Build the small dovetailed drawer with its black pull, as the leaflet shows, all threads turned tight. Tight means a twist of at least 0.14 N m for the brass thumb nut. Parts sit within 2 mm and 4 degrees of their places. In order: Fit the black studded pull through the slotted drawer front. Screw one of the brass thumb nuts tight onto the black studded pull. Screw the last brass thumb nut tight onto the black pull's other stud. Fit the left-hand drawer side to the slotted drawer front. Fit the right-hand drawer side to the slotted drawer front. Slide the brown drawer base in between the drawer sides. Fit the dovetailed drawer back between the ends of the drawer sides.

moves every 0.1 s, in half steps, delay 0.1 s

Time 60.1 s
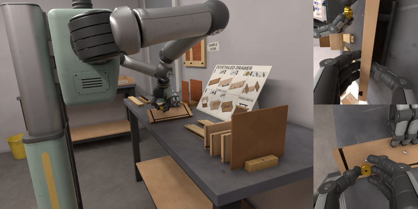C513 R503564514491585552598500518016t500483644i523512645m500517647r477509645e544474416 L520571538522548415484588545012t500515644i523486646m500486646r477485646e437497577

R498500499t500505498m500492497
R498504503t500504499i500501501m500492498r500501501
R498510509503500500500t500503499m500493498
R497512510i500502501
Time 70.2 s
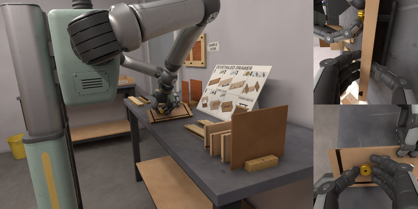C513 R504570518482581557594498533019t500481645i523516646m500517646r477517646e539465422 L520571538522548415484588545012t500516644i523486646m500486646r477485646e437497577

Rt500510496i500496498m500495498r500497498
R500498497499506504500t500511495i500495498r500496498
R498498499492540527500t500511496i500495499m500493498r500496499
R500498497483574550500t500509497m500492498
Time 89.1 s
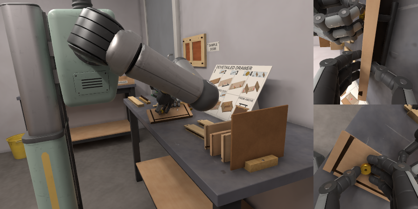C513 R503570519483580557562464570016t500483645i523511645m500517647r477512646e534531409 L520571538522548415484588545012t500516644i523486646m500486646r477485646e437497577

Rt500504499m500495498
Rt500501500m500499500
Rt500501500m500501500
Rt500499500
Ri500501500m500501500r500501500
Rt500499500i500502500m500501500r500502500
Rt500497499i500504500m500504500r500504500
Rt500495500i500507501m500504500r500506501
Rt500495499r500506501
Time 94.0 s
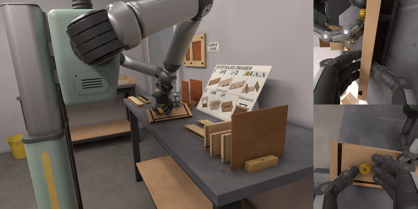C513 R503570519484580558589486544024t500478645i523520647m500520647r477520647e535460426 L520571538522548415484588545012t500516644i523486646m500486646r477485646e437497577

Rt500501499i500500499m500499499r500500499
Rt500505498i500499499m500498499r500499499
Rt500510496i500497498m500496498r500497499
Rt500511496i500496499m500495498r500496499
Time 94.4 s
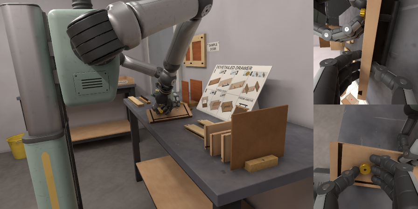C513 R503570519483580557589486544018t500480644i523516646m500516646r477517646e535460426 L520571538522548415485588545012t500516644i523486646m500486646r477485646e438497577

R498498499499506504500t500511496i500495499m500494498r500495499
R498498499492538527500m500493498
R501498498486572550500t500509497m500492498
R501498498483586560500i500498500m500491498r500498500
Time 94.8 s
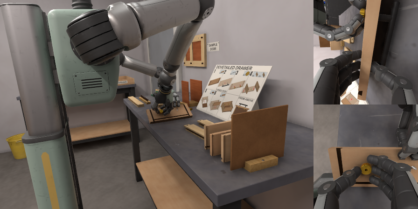C513 R503570519484580557596501527016t500483644i523511645m500517646r477512645e536461425 L520571538522548415484588545012t500516644i523486646m500486646r477485646e438497577

R501498498483588563500t500509497
R501500498482590565500t500510497e523548477
R500500497482588565500
R498500499480590563500
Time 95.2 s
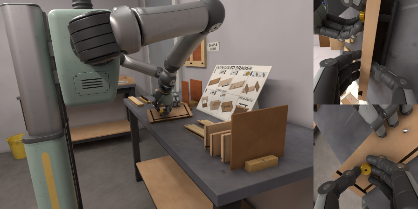C513 R503570519483580558581545461016t500483644i523510645m500516646r477511645e542472420 L520571538522548415484588545012t500516644i523486646m500486646r477485646e438497577

R500500500480590563500t500511496m500490497r500499499
R498500499482590565500
R498500499483588563500i500499500m500491498r500499500
R498500499483588563500
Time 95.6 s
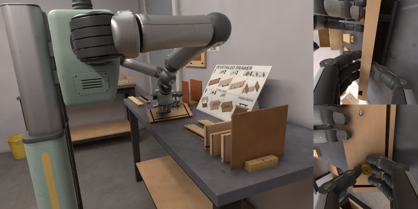C513 R503570519484580558512560421016t500483644i523510645m500517647r477510644e545483415 L520571538522548415484588545012t500516644i523486646m500486646r477485646e437497577

R498500499482590565500e502550491
R498500499482590565500t500509497
R497500498482590565500t500507497
R497500498482588565500t500506498i500501500m500491497r500501500
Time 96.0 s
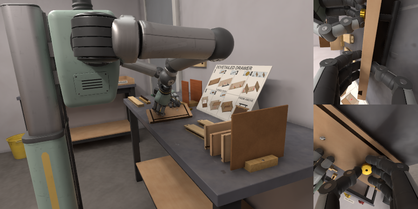C513 R503570519484580558435536433016t500484644i523509645m500518647r477510645e546494412 L520571538522548415484588545012t500516644i523486646m500486646r477485646e437497577

R498500499482588565500t500505499r500501501
R498500499481588562500t500504499i500502501m500492498
R498498499481588562500r500501501
R498498499483588563500r500501500
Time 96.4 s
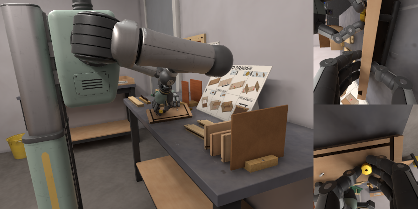C513 R503570519484580557401488489016t500483645i523510645m500518647r477511645e545506410 L520571538522548415485588545012t500516644i523486646m500486646r477485646e437497577

R498498499482590565500t500501500i500502501m500494498r500502501e487542497
R500500497482590565500t500499500i500503501m500495498r500503501
R498500499480588563500t500501500
R498500499480588563500t500501500
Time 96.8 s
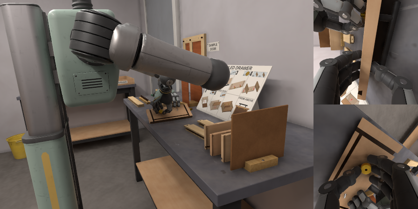C513 R503570519484580558432449552017t500482645i523512646m500518647r477513646e542516409 L520571538522548415485588545012t500516644i523486646m500486646r477485646e438497577

R498498499482590565500t500503500i500500499m500493498r500500499
R498498499482590565500t500505498i500499499m500492497r500499499
R498500499482590565500
R498500499483590563500i500499500r500499500
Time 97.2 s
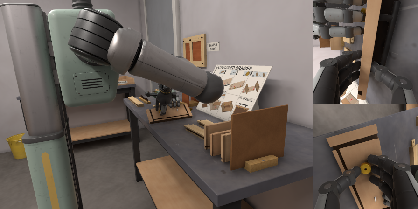C513 R503570519483580557507443582017t500482645i523512645m500517647r477513646e538525410 L520571538522548415485588545012t500516644i523486646m500486646r477485646e438497577

R500500497484584559500t500507498i500498500m500491498r500498500
R500498497489552537500t500509497i500497499m500490497r500497499
R500498500494518513500t500510497i500497499
Rt500509497
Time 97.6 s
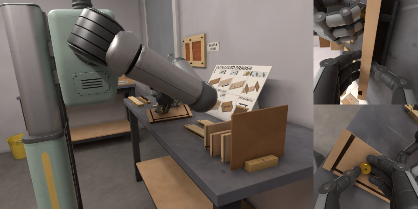C513 R503570519484580557561463570016t500483645i523510645m500517647r477511645e533533410 L520571538522548415485588545012t500516644i523486646m500486646r477485646e438497577

Rt500507498i500500501m500491497
R500498497501500498500t500505498i500501500m500494498r500501500
Rt500502499m500498499r500501500 Li500510496r500514494
Rt500500499m500501500
Rt500499500
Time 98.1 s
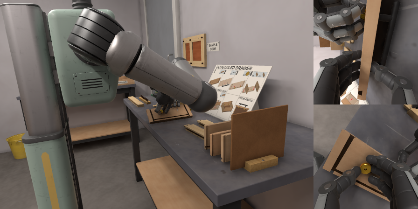C513 R503570519484580557562463569019t500481645i523510645m500518647r477511645e533533410 L520571538522548415484588545012t500516644i523486646m500486646r477485646e438497577

Ri500501500m500501500r500501500
Rt500499500i500502500m500501500r500502500
Rt500497500i500504500m500503500r500504500
Rt500495500i500508501m500504500r500507501
Rt500494500i500508501r500507501
Ri500507501r500506501
R498498499502494497500t500495500r500504501
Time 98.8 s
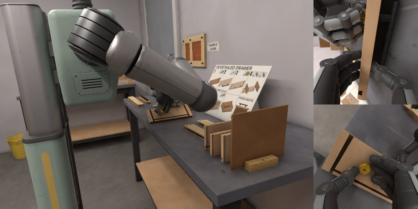C513 R503570519484580557562463569026t500478645i523517645m500521647r477517645e533532410 L520571538522548415484588545012t500516644i523486646m500486646r477485646e437497577

R498500499508462473500i500503501e512480497
R498500499516430448500t500497501
R498500499519414438500t500498501m500500499
R500500497520412437500
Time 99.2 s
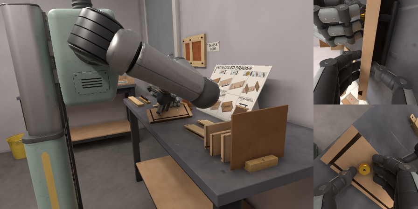C513 R503570520484580557532450580030t500474644i523521646m500522647r477521646e536529410 L520571538522548415484588545012t500516644i523486646m500486646r477485646e438497577

R500500497520412437500t500500501
R498500499518412435500r500501500
R498500499518410435500t500501501
R498500499520410437500e520452501
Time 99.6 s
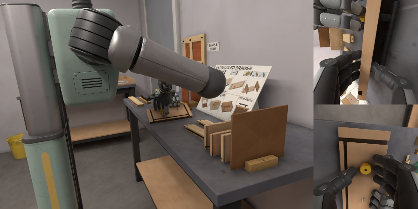C513 R503570519484581557454443568030t500474645i523521647m500522646r477521646e540521410 L520571538522548415485588545012t500516644i523486646m500486646r477485646e438497577

R498500499520412437500
R498500499521410435500
R498500499520410437500
R498500499520410437500
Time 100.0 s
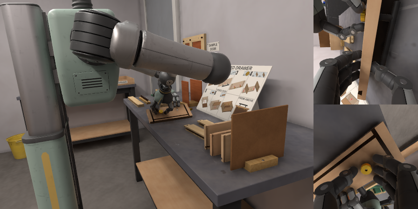C513 R503570519484580557404473511028t500476645i523521647m500522646r477521646e544510410 L520571538522548415485588545012t500516644i523486645m500486646r477485646e438497577

R498498499520410437500t500499500
R500500497518410435500e507446511
R500500497518412435500t500501499
R498500499520410437500
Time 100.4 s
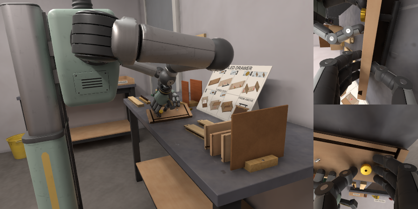C513 R503570519484580557418521447029t500475645i523522646m500522646r477522646e546500411 L520571538522548415485588545012t500516644i523486645m500486646r477485646e438497577

R498500499520410437500
R501500498520410437500t500501500
R498500499521410435500e495448516
R498500499520412437500 Li500509497
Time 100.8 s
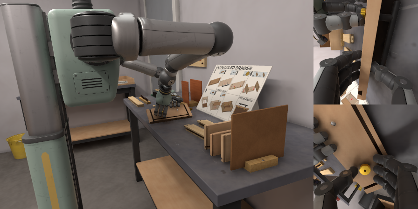C513 R503570519484580557486556418028t500476645i523522646m500522646r477522646e546489414 L520571538522548415485588545012t500516644i523486645m500486646r477485646e438497577

R498500499520412437500
R498500499520410437500i500499500
R498500499520410437500
R498500499520410437500m500500501r500501501e478444524
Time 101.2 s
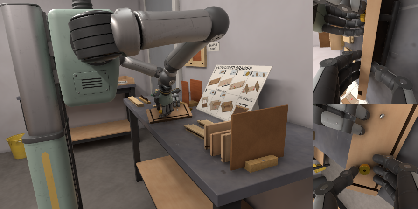C513 R503570519484580558563553443027t500477645i523522646m500522646r477521646e544477417 L520571538522548415485588545012t500516644i523486646m500486646r477485646e438497577

R500500497518410435500
R500498500518412435500
R500500500520412437500r500503501
R498500499518418443500r500503501
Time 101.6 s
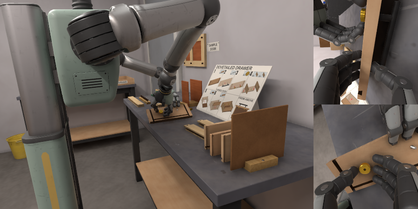C513 R503570519484580557599515506026t500477645i523521646m500521647r477520646e538465423 L520571538522548415485588545012t500516644i523486646m500486646r477485646e438497577

R500500497512446463500r500504502
Rr500504502
Rr500504502
hold
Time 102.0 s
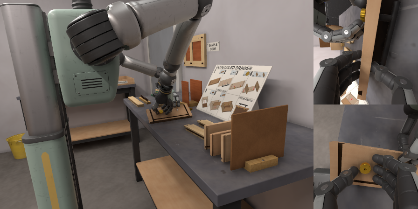C513 R503570519484580557589486544027t500477645i523521646m500521647r477520646e535460426 L520571538522548415485588545012t500516644i523486646m500486646r477485646e438497577

R497500500r500505501
R496500502500502500500r500506501
R495500503500502497500t500501500i500499500m500497500r500500501
R495500503t500505500i500496500m500494499r500496500
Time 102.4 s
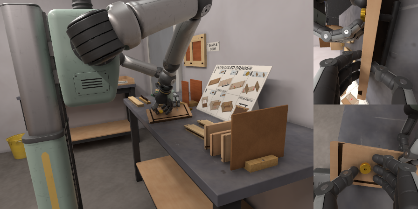C513 R503570519484580557589486544027t500477645i523521646m500521647r477521646e534460426 L520571538522548415485588545012t500516644i523486646m500486646r477485646e438497577

hold
Ri500496500m500495500r500496500
Rt500502499i500499500m500499500r500500501
Rt500506498i500498499m500498499r500498499
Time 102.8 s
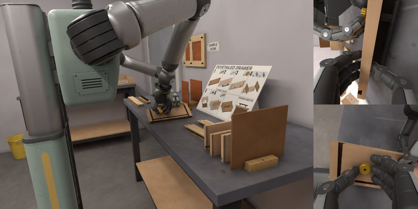C513 R503570520485581557589485544019t500480645i523517646m500516647r477517646e534459427 L520571538522548415485588545012t500516644i523486646m500486646r477485646e438497577

Rt500511496i500496499m500495498r500497499
Rt500512495i500496498r500495498 Li500508497r500515493
R498500499501508506500t500512496i500496499m500493498
R500500500493538528500i500497499m500492497r500496499
R500500500487572551500t500510497
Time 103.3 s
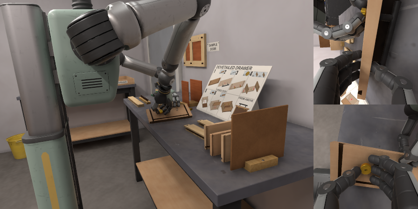C513 R502570520485580558590486542016t500483644i523513645m500517646r477513645e534460427 L520571538522548415485588545012t500516644i523486646m500486646r477485646e438497577

R501500498483588563500m500491498
R501500498483590566500
R501500498483590566500
R501500498482592565500
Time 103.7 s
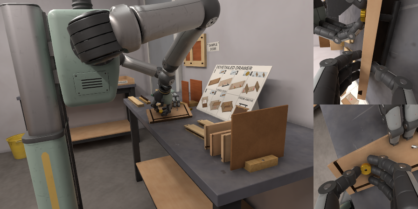C513 R502570520485580558595528486016t500483644i523512644m500517646r477511644e540469422 L520571538522548415485588545012t500516644i523486646m500486646r477485646e438497577

R500502500482592565500e517552482
R500502500483592566500
R498502499483592566500
R500502497482592565500
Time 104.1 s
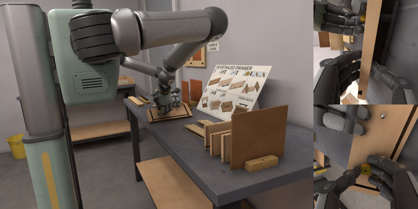C513 R503570520485580558544558431016t500483644i523512644m500517646r477511644e544480417 L520571538522548415485588545012t500516644i523486646m500486646r477485646e438497577

R498502499482590565500
R498502499483592566500
R498502499483592566500e500554490
R498502499483590566500
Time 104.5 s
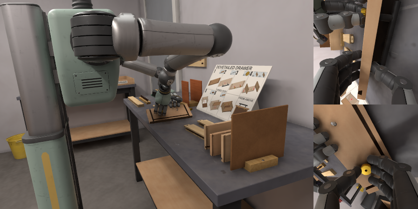C513 R503570520485580558463550421016t500483644i523512644m500517646r477511644e546492414 L520571538522548415485588545012t500516644i523486646m500486646r477485646e438497577

R498500499483592566500
R498500499482592565500
R498500499482592565500t500510496i500498500m500489496r500499500
R498500499483592566500
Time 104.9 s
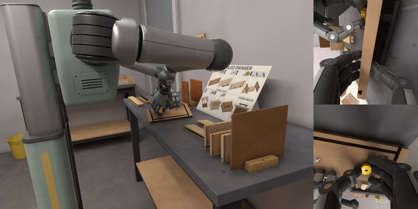C513 R503570520485580557407509463016t500484644i523512644m500517647r477511644e545503412 L520571538522548415485588545012t500516644i523486646m500486646r477485646e438497577

R500500497484590564500
R500500497483590563500
R498500499482590565500t500507497m500488496
R498500499483590563500t500507498m500487496e482540501
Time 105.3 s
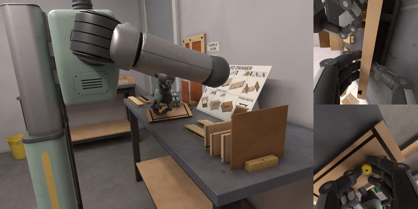C513 R503570520485580558413462530016t500484644i523510644m500518647r477510644e542515410 L520571538522548415485588545012t500515644i523486645m500486646r477485646e438497577

R500498500483588563500i500501500
R500498500484590564500
R497500498484590564500
R497500498483588563500
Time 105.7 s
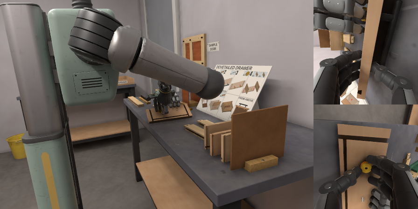C513 R503570520485580558476441577015t500484644i523510644m500517647r477510644e538524410 L520571538522548415485588545012t500515644i523487645m500486646r477484646e438497577

R494498498482588565500t500506498m500490497r500501501
R494498498485582560500t500504499m500493498e485522506
R494496498491552537500t500501500m500499500r500500501
Rt500499500m500503500r500499499
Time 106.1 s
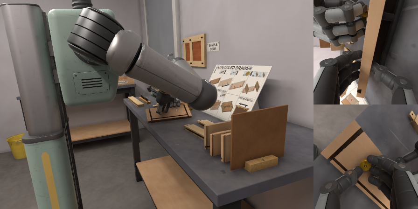C513 R503571520485581557552457574010t500486644i523511645m500513646r477511645e534532411 L520571538522548415485588545012t500515644i523487645m500486646r477484646e438497577

R496496499500502503500t500498500i500501500r500500499
Rt500498500m500503500r500501499
Rt500498500i500501500r500502500 Li500507498r500517492
R498496499t500497499i500503500m500504500r500504500
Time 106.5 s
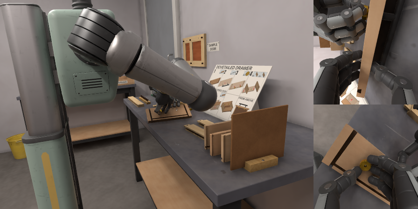C513 R503571520485581557561462569016t500483645i523512645m500516646r477510644e533532411 L520571538522548415485588545012t500515644i523487645m500486646r477484646e438497577

Rt500495500i500506501m500505500r500507501
Rt500494500i500507501r500508502
Rt500495500i500506501r500507502
R500498497501494496500t500495500i500504501
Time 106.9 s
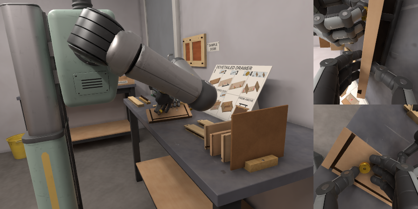C513 R503570520485580557561462570024t500478644i523517645m500521647r477516645e533532411 L520571538522548415485588545012t500515644i523486646m500486646r477484646e438497577

R500500497507464475500i500503501r500503501
R498500499513432452500t500499501r500503501
R497500498517416440500t500499501e524460499
R497500498519414438500t500504500i500498500m500498500r500499500
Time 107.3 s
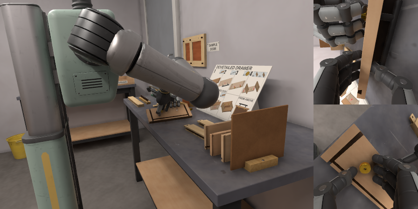C513 R503570520485581557533449580029t500475644i523521646m500522647r477520646e535529411 L520571538522548415485588545012t500515644i523486646m500486646r477485646e438497577

R501500498517414437500t500509498i500495499m500495499r500495499
R501500498517414437500t500512496i500494498m500493498r500494498
R498500499517414440500t500499501i500502500m500501500r500502500
R497498498517414440500i500504501m500503501
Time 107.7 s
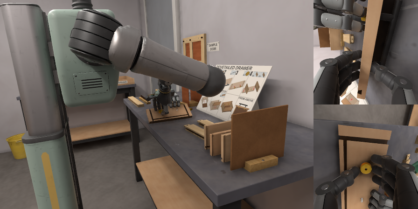C513 R503570520485581557455443569019t500481643i523517646m500518646r477518646e540520411 L520571538522548415485588545012t500515644i523486646m500486646r477485645e438497577

R497498498517414440500t500493503m500504501e516450505
R498500499516420441500t500493503m500502501
R501500498511450463500m500501500
R498500499504482488500t500494502
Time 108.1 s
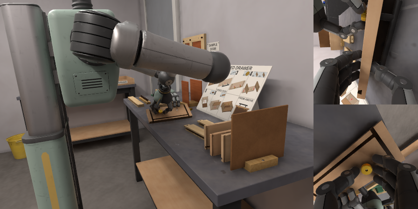C513 R502570520485581557406471517025t500479645i523521646m500522647r477521646e544510411 L520571538522548415485588545012t500516644i523486646m500486646r477485645e437497577

hold
Rt500495501
R500500500499502502500
R498500503492502497500
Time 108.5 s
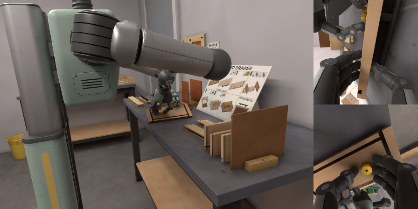C513 R502570520485580558403476508027t500477645i523521647m500522647r477521646e544509411 L520571538522548415485588545012t500516644i523486646m500486646r477485645e438497577

R493500505487504494500t500501500i500498500m500498500r500499500
R493500505491504495500t500506500i500495500m500495500r500496500
Rm500495500
R498502499499500502500t500506499i500495500m500495500r500496500
